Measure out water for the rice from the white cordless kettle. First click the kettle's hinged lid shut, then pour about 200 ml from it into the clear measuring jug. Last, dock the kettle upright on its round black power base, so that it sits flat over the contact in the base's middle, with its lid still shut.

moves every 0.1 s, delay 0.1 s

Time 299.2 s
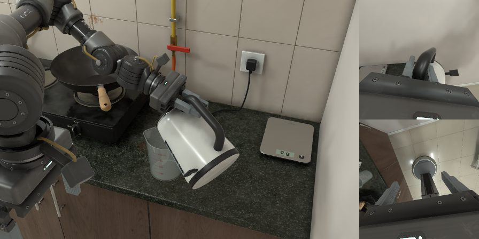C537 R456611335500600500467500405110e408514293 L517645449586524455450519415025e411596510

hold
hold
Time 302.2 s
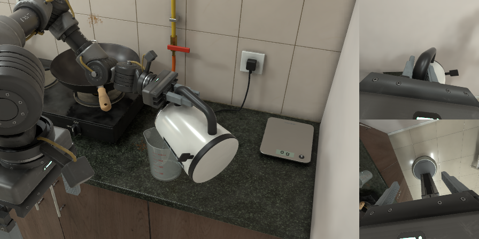C537 R456611335500600500467500405110e408514293 L512641457587500450450510414025e408600510

hold
hold
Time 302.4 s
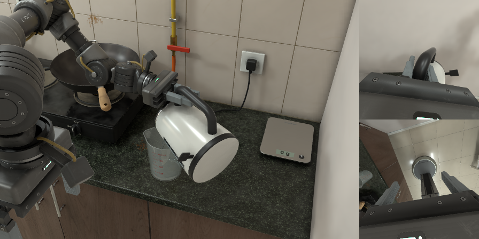C537 R456611335500600500467500405110e408514293 L512641457586499450450510414025e408600510

hold
hold
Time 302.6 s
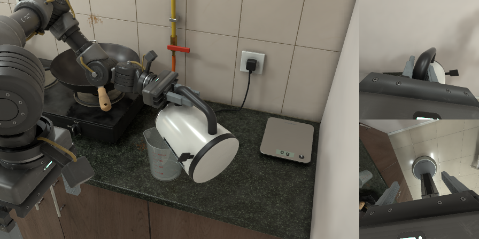C537 R456611335500600500467500405110e408514293 L512641457586499450450510414025e408600510

L498495499
hold
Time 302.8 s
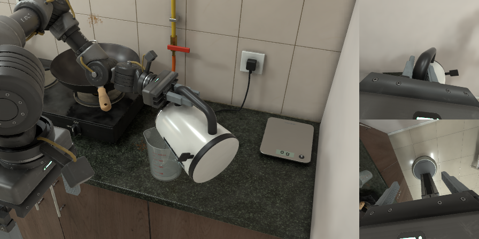C537 R456611335500600500467500405110e408514293 L512641457586499450450510414025e408600510

hold
hold
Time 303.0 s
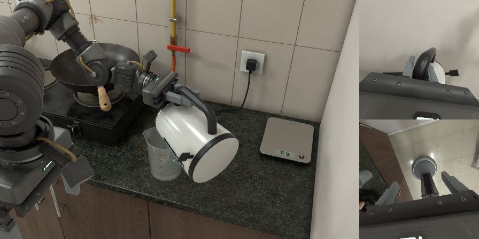C537 R456611335500600500467500405110e408514293 L512641457586499450450510414025e408600510

hold
hold
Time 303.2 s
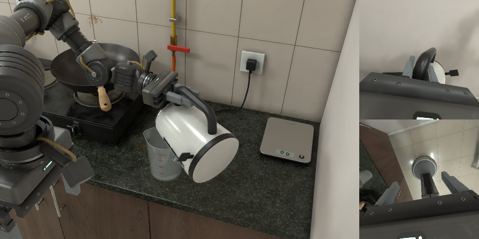C537 R456611335500600500467500405110e408514293 L512641457586499450450510414025e408600510

hold
hold
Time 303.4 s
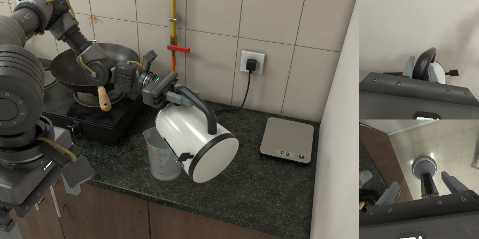C537 R456611335500600500467500405110e408514293 L512641457586499450450510414025e408600510

hold
hold
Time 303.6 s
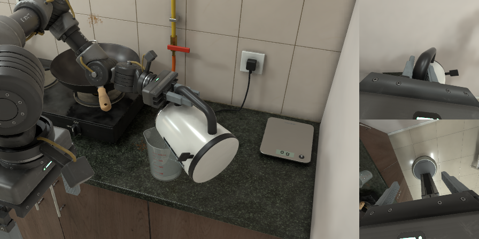C537 R456611335500600500467500405110e408514293 L512641457586499450450510414025e408600510

hold
hold
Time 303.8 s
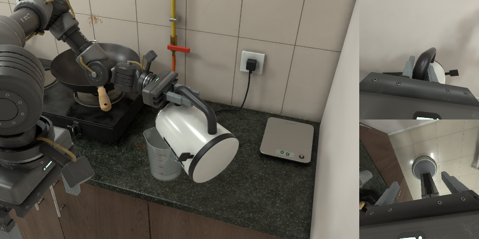C537 R456611335500600500467500405110e408514293 L512641457586499450450510414025e408600510

hold
hold
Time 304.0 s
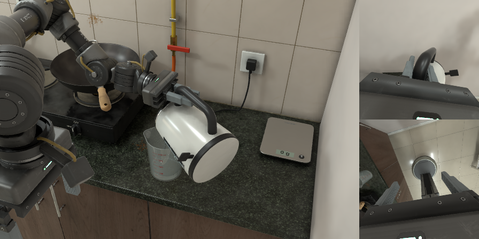C537 R456611335500600500467500405110e408514293 L512641457586499450450510414025e408600510

hold
hold
